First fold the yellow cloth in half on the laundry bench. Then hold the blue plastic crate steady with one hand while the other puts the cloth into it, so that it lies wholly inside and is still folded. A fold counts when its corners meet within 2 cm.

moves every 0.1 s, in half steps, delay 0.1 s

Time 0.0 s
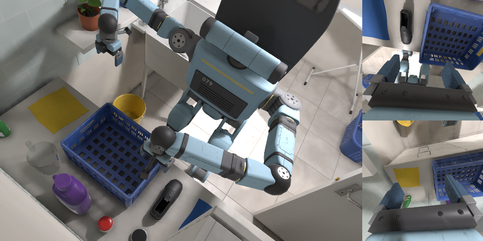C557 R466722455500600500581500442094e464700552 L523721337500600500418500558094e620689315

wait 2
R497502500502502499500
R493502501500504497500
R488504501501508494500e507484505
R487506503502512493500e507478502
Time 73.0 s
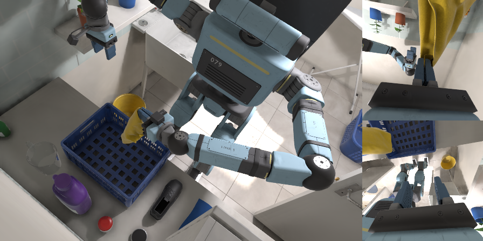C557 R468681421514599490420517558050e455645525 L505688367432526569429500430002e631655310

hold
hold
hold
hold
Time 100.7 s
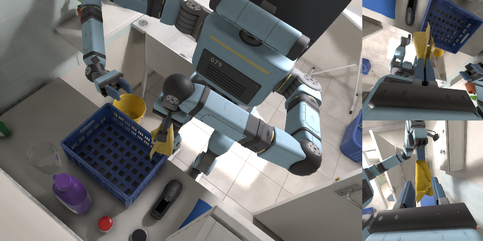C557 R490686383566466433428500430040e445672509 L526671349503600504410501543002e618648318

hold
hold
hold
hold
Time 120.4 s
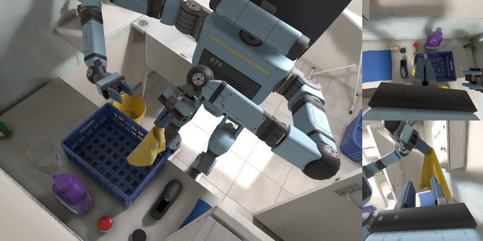C557 R492689381567470432428500430030e445673507 L519667343449571451431500572002e628645315

R535540467511500511500e495494455 L504500492500472500500
R535540467511500511500e495496458 L505502493500470500500
R534540468510500510500e497500454 L505500493500470500500
R534540468510500510500e497498454 L505498493500472500500
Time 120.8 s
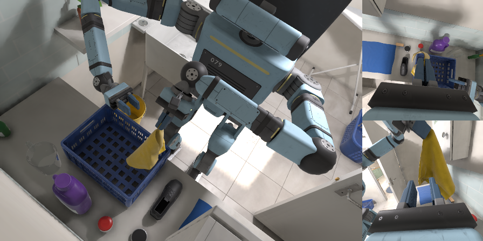C557 R500697373569481430429500430030e444672498 L520667342461571441417500555002e624642317

R534540468511500511500 L506500495499472498500
R534538468511500511500 L507500492499472498500
R527532476509500508500 L503502495500478500500
R519522482507500505500 L503500498500484500500e493482513
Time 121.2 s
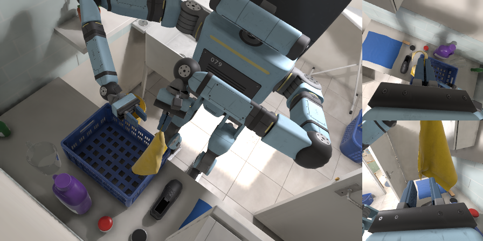C557 R508706367570492429429500430030e444672488 L521667340474571434407501537002e620640320

R509510493
R504502499501500502500 L501498502500498500500
hold
hold
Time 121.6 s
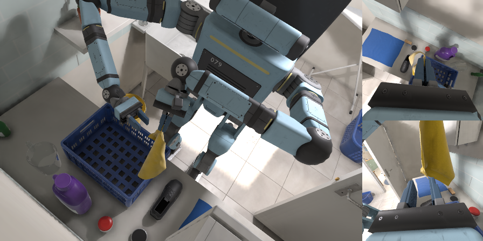C557 R510708365570495429429500430030e444673484 L521667340478571433405501532002e619638322

hold
hold
hold
hold
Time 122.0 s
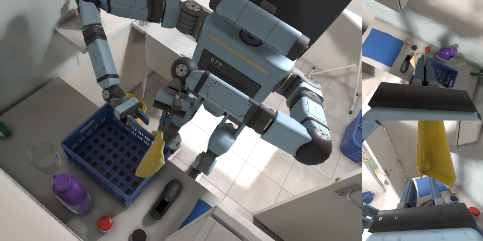C557 R510708365570495429429500430030e444672484 L521667340478571433405501532002e619638322

hold
hold
hold
hold
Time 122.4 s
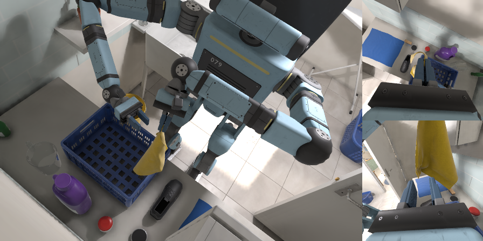C557 R510708365570495429429500430030e444672484 L521667340478571433405501532002e619638322

hold
hold
hold
hold
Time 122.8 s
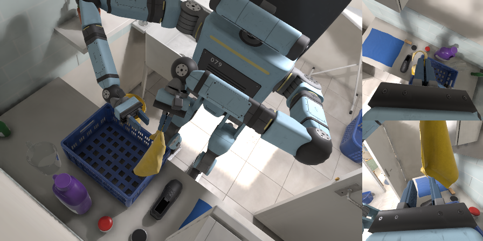C557 R510708365570495429429500430030e444672484 L521667340478571433405501532002e619638322

hold
hold
hold
hold
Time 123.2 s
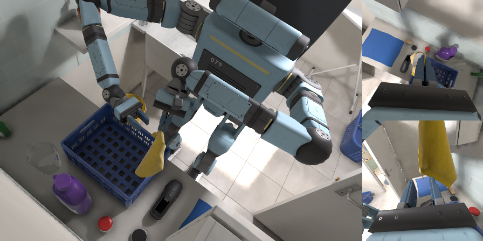C557 R510708365570495429429500430030e444672484 L521667340478571433405501532002e619638322

hold
hold
hold
hold
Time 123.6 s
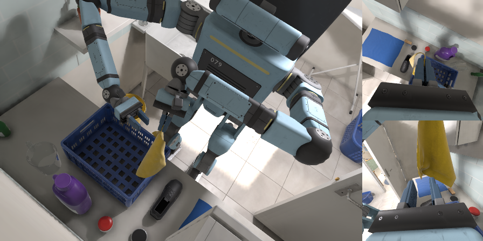C557 R510708365570495429429500430030e444672484 L521667340478571433405501532002e619638322

hold
hold
hold
hold
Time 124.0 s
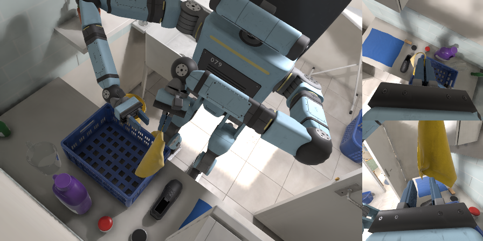C557 R510708365570495429429500430030e444672484 L521667340478571433405501532002e619638322

hold
hold
hold
hold
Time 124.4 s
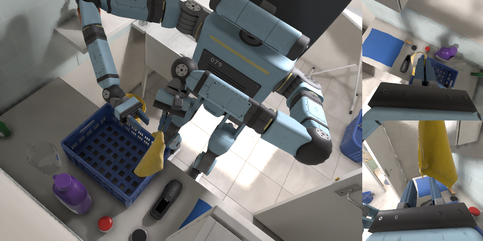C557 R510708365570495429429500430030e444672484 L521667340478571433405501532002e619638322

hold
hold
hold
hold
